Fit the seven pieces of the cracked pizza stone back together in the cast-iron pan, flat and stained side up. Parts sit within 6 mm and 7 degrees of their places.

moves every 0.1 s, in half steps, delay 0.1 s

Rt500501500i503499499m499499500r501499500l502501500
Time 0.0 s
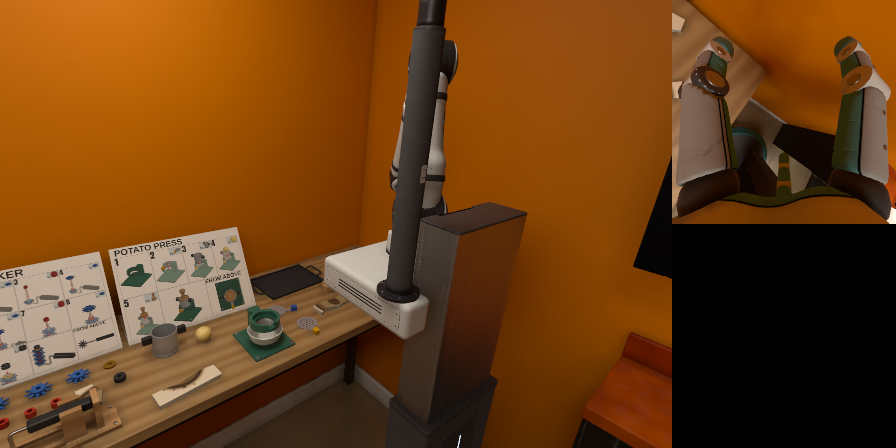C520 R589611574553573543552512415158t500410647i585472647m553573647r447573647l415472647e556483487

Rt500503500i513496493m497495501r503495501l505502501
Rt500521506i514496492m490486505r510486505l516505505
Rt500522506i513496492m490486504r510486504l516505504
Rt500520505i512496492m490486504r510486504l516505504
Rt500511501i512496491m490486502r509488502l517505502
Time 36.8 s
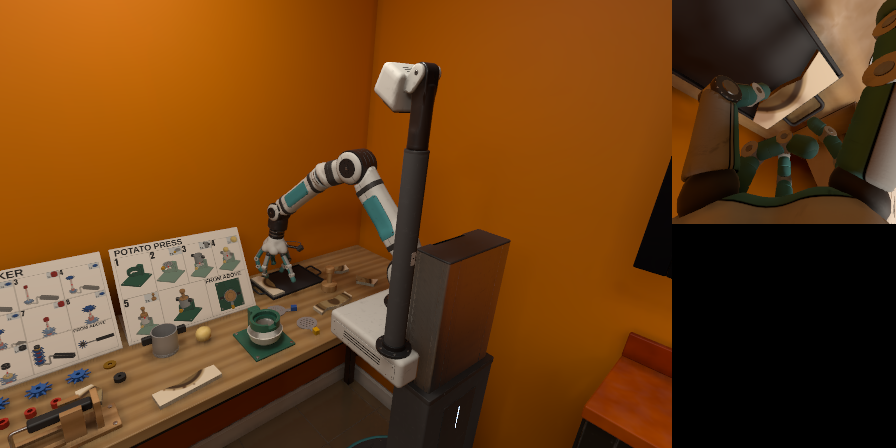C520 R449669585484598506413489451066t500460647i612463629m524533647r475535647l520506593e524549527

R583458521523542529500
R586462524522542530500
R593466525518544527500
R601466527512546523500
R604468529505548517500
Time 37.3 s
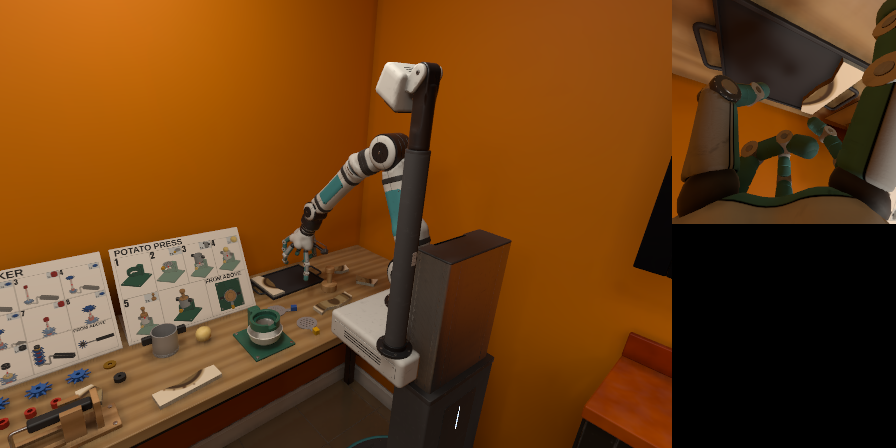C520 R472659592467588533406470485067t500460647i612463629m524533647r475535647l520506593e545538514

R605470531497550512500
R605472531493550509500
R606474533491548508500
R606478533488548507500
R606480535488550507500
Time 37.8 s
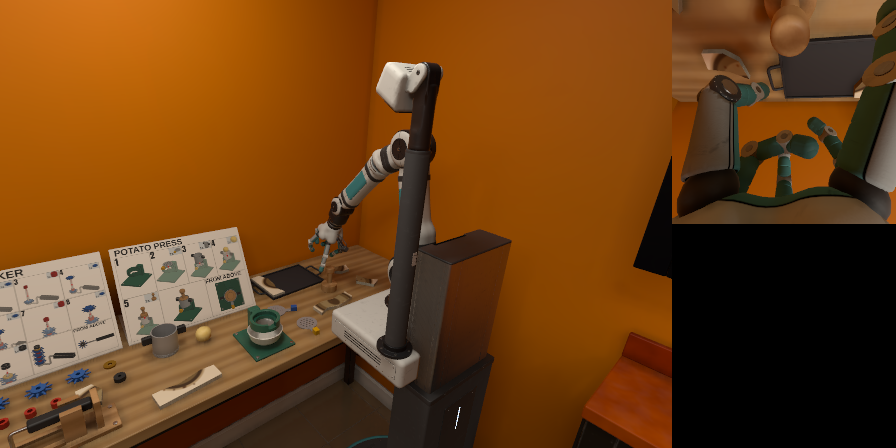C520 R499652601475588541413461529067t500460647i612463629m524533647r475535647l520506593e556535506

R606482535487552506500
R606484533488552507500
R598488532492548508500
R591492529497544508500
R576498524501536508500
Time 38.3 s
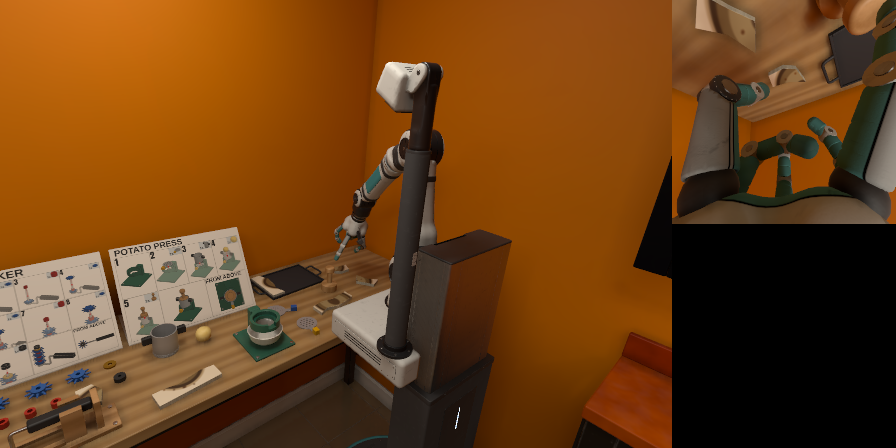C520 R526649610486590542438459567067t500459647i612463629m524533647r475535647l520506593e560534504

R558504519503528507500
R537508510503518503500
R522508506503510501500
R510506502
hold
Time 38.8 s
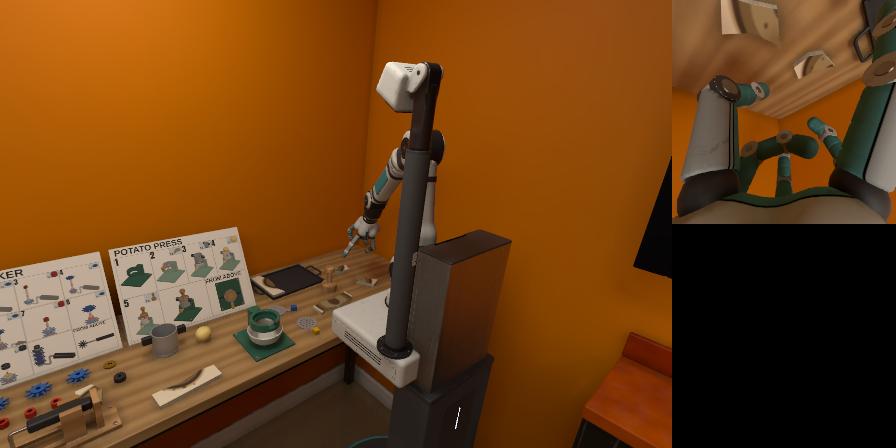C520 R535651613489588546450455574067t500459647i612463629m524533647r475535647l520506593e560534505

hold
hold
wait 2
R501500497
hold
hold
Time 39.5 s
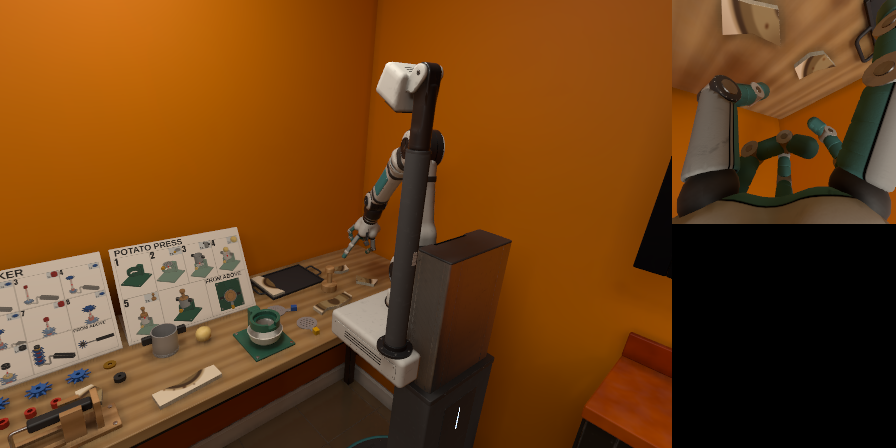C520 R535651613489588546450455574067t500459647i612463629m524533647r475535647l520506593e560534505

hold
B500503500
B499512500
B499525500
B498537500
B498547500
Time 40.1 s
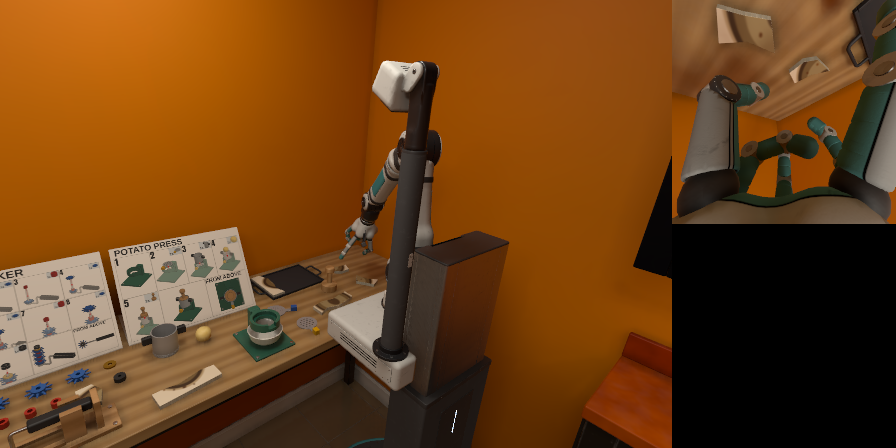C520 R528651607489588546450455574067t500459647i612463629m524533647r475535647l520506593e553534499

B497554500
B497558500
B497558500
B497554500
B497548500
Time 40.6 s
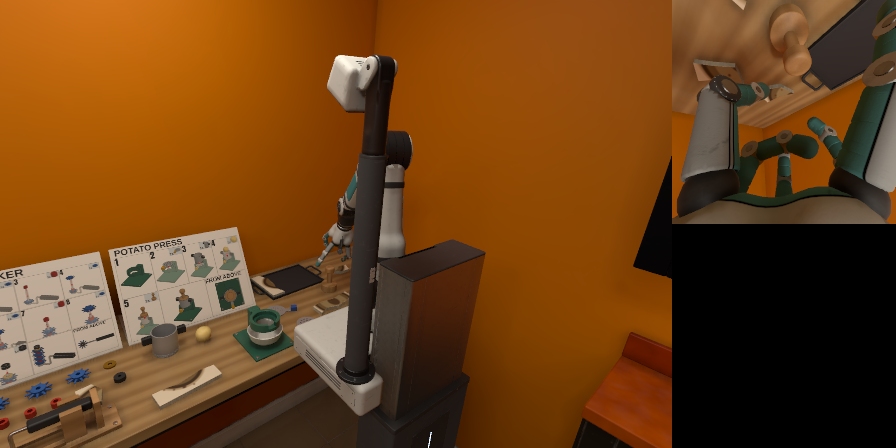C520 R505651587489588546450455574067t500459647i612463629m524533647r475535647l520506593e531534480

B498539500
R503500503 B499527500
B499514500
hold
hold
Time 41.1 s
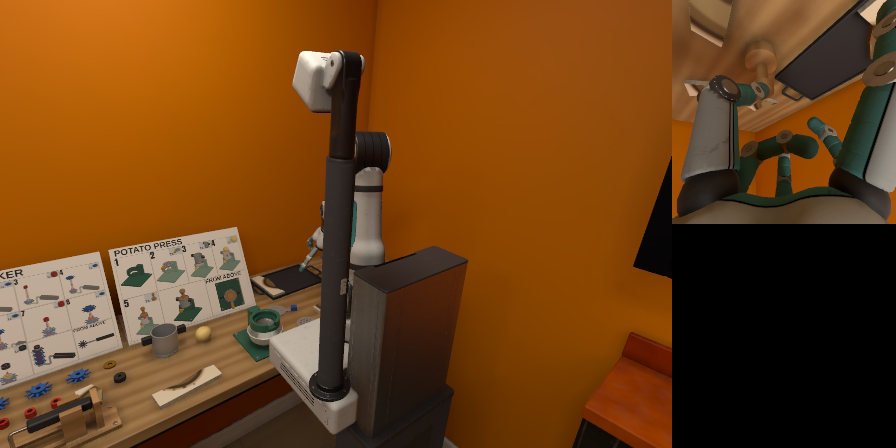C520 R496651580489588546450455574067t500459647i612463629m524533647r475535647l520506593e521535472

hold
hold
hold
hold
hold
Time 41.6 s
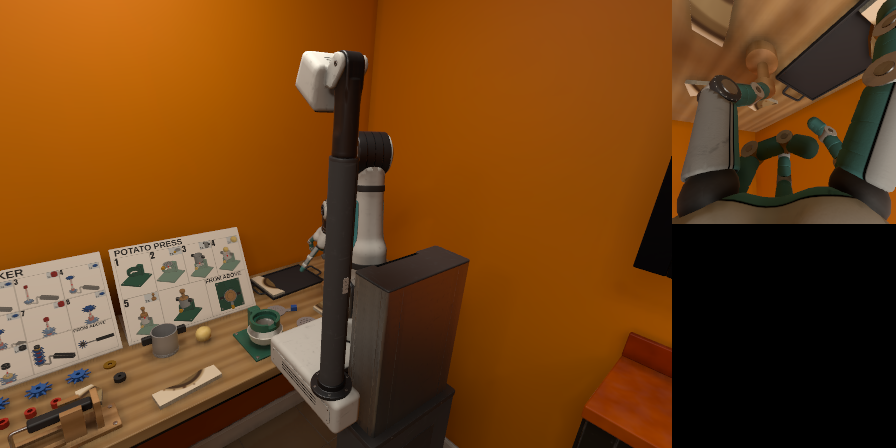C520 R496651580489588546450455574067t500459647i612463629m524533647r475535647l520506593e521535472

R504498500
R517498508496508502500
R534498518493516503500
R562500532494530507500
R587504545498542510500
R601510553501548513500
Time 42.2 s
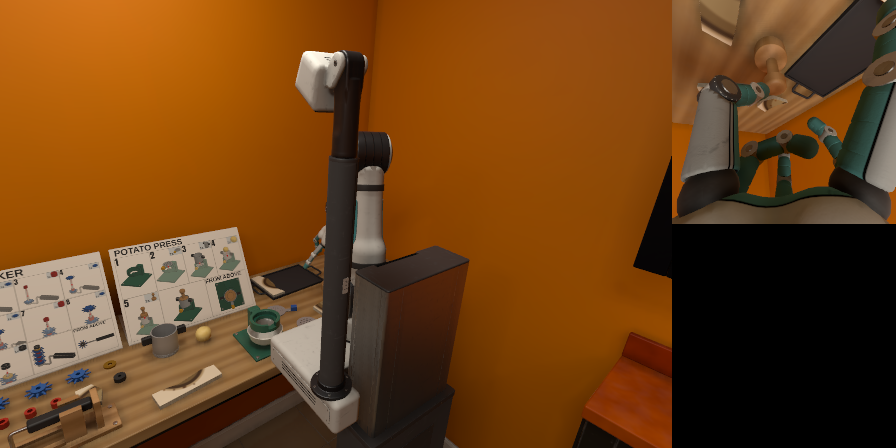C520 R505651585493590544465457583067t500459647i612463629m524533647r475535647l520506593e522535477

R605518553499550513500
R601526553488550512500
R593534549476546510500
R577542543464538507500
R561546535455530506500
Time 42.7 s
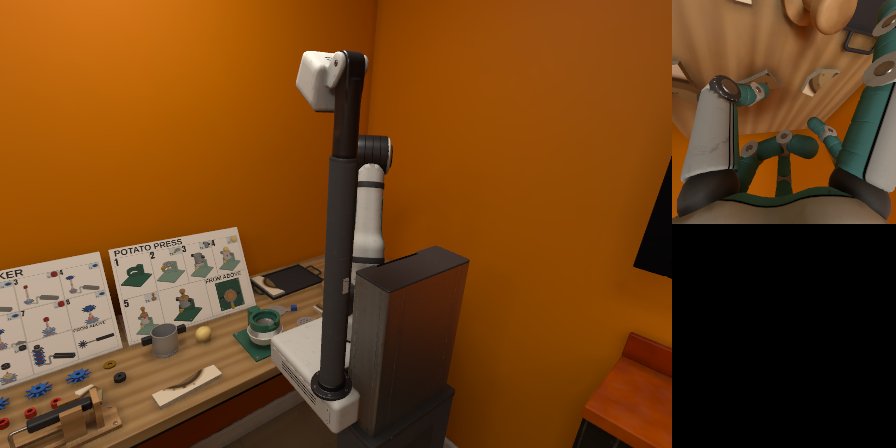C520 R531658599501594533508467594067t500459647i612463629m524533647r475535647l520506593e526542497

R549556529455526506500
R543564525463522505500
R529566516476516504500
R516558506487508501500
R506540499496504500500
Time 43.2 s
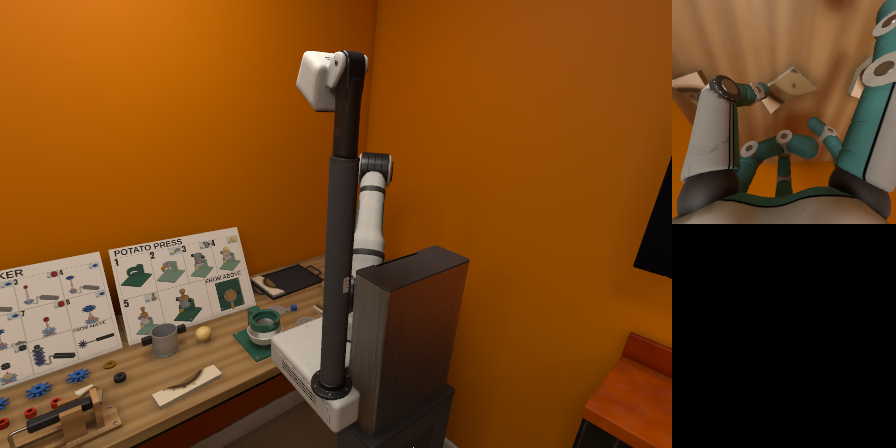C520 R542674605500600501528500596067t500459647i612463629m524533647r475535647l520506593e531557520

R502522499
R500508500
R499502498
hold
hold
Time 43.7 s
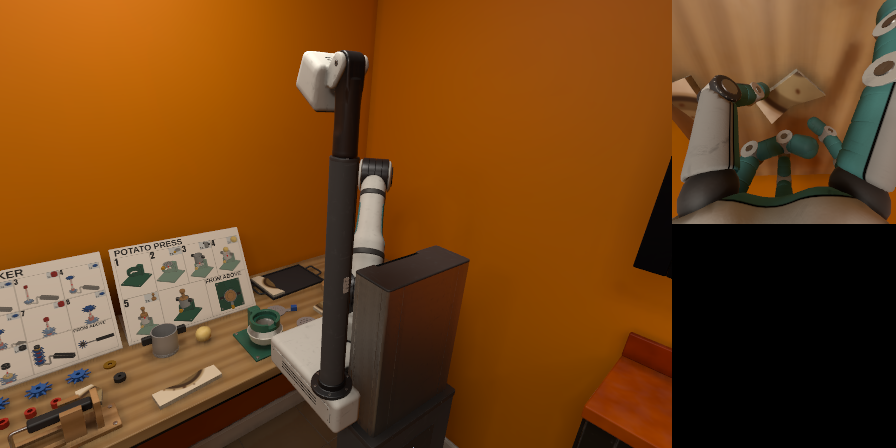C520 R542679605500600500529500596067t500459647i612463629m524533647r475535647l520506593e532558522

hold
hold
hold
R498496496
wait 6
R501506497
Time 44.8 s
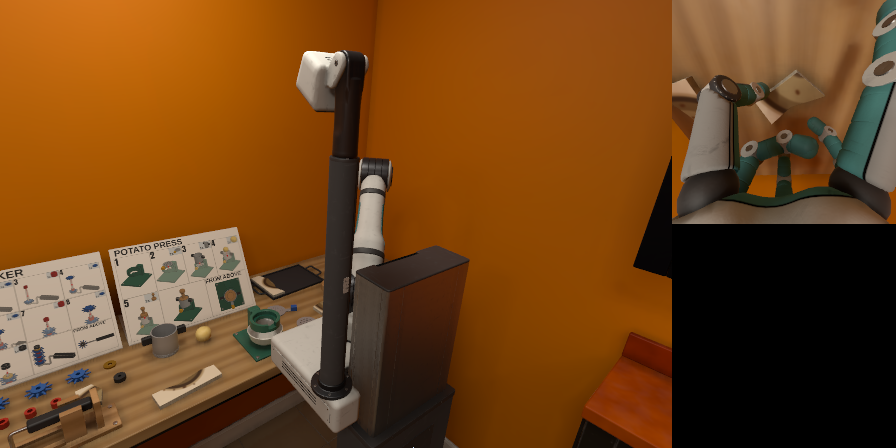C520 R542679605500600500529500596067t500459647i612463629m524533647r475535647l520506593e531558522

R501514497
R499524498
R498528501
R499528498
R501522497
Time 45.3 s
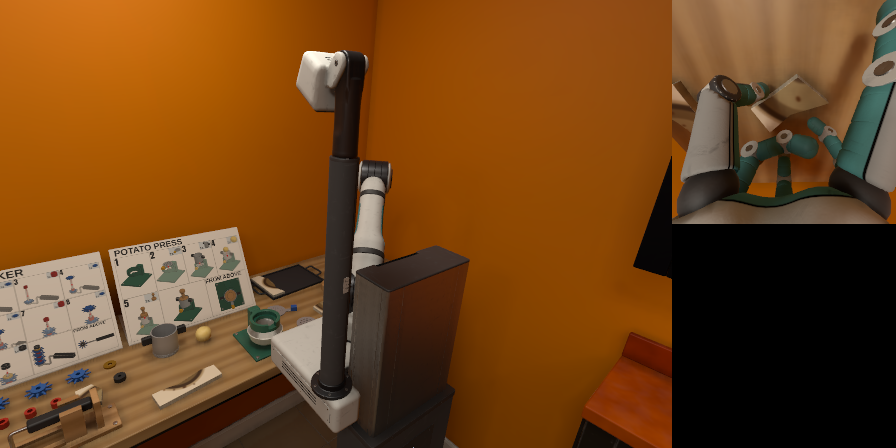C520 R542686605500600499529501596067t500459647i612463629m524533647r475535647l520506593e532561525

R501512497503500501500
R499506498
hold
R499500498
hold
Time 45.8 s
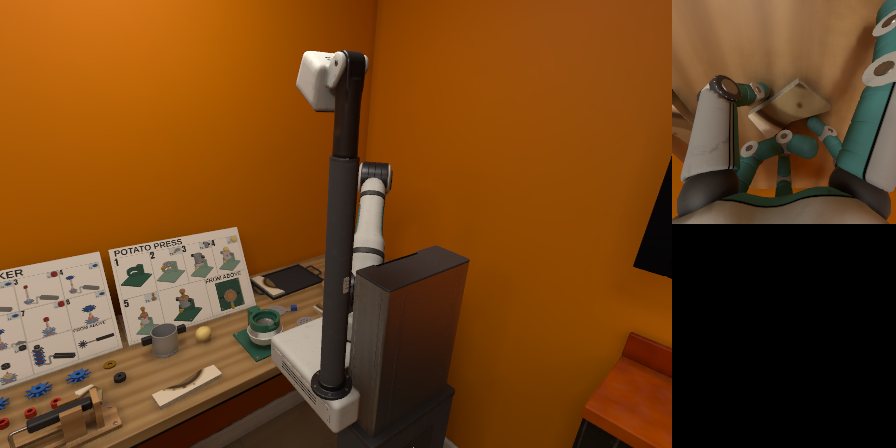C520 R542688605500600500529500596067t500459647i612463629m524533647r475535647l520506593e532562525

hold
Rt500509500m497495500r503496501
Rm498496501r502496501
Rt500509500m498496501r502496501
Rt500506500m497496501r502496501
Rt500507500m496495500r503496501
Rt500508499m496495499r503496500
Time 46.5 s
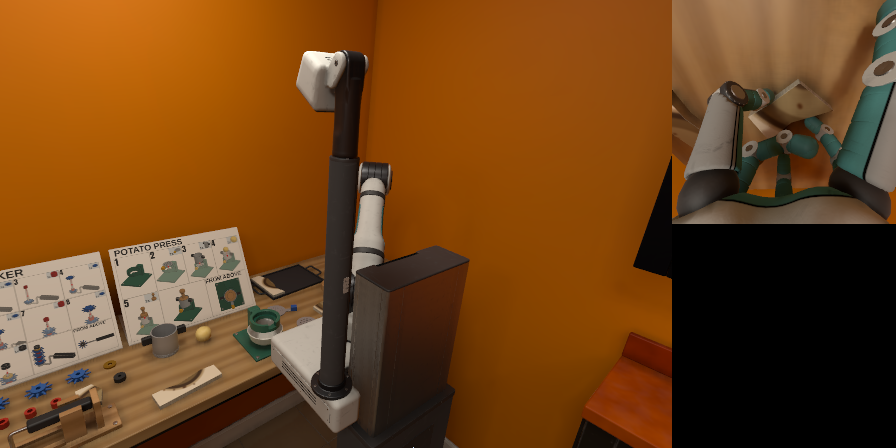C520 R542688605500600500529500596051t500470647i612463629m520528648r478529648l520506593e532562525

Rt500508499m495494499r504495500
Rt500508497m496493498r504494499
Rt500506496m496493498
Rt500505495m498494498
Rt500504495r501495499
Rm499495499
